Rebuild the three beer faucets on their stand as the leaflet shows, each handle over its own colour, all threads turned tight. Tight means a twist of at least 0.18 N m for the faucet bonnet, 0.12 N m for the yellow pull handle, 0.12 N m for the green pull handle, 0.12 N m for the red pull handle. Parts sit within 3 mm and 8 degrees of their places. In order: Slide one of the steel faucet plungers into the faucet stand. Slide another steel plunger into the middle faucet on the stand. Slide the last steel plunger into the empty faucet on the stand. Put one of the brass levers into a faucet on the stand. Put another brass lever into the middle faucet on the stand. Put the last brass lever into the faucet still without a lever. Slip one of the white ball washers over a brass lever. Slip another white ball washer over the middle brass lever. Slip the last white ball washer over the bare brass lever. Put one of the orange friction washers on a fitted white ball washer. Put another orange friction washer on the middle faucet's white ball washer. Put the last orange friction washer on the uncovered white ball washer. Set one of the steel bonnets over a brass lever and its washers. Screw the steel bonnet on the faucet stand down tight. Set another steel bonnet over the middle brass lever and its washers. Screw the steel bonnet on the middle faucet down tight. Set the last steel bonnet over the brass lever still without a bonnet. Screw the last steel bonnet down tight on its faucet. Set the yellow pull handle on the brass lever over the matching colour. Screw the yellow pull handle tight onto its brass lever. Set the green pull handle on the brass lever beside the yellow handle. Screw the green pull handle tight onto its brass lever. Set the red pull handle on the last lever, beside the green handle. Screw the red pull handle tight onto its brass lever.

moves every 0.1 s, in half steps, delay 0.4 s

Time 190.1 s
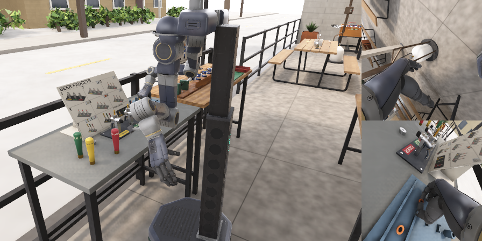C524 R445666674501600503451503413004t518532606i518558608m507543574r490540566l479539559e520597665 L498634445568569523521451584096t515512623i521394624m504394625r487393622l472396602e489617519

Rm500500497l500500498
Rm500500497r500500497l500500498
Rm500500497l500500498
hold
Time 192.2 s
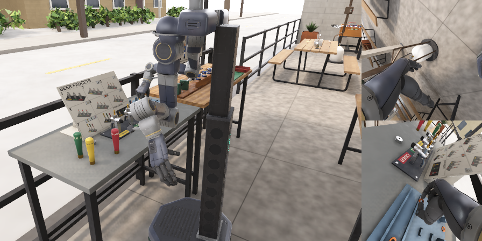C524 R443656665501600502451502413003t518533606i518559608m507544564r490542557l478542552e523599663 L498634445569569523521451584096t515512623i521394624m504394625r487393622l472396602e489617519

R479466425
R479468425e480500499
R479468425 Le506502498
R479468425
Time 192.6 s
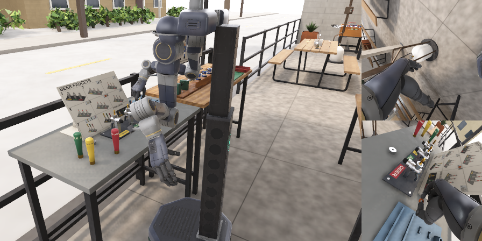C524 R438648649501600502451503413003t518533606i518559608m507544564r490542557l478542552e521600661 L498634445568569523521451584096t515512623i521394624m504394625r487393622l472396602e489617519

R479470425
R479472425
R479474425
R477474422
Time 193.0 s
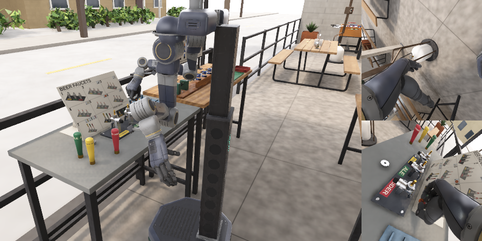C524 R433641632502600502451503413003t518533606i518559608m507544564r490542557l478542552e516600661 L498634445569569523521451584096t515512623i521394624m504394625r487393622l472396602e489617519

R477476422e450490497
R479480421e448488495
R479484421
R477486422
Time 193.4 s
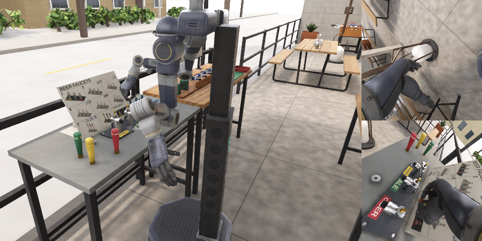C524 R427635615502600502451503413003t518533606i518559608m507544564r490542557l478542552e507600659 L498634445569569523521451584096t515512623i521394624m504394625r487393622l472396602e490617519

R477490422
R481494427
R484500439
R487504451
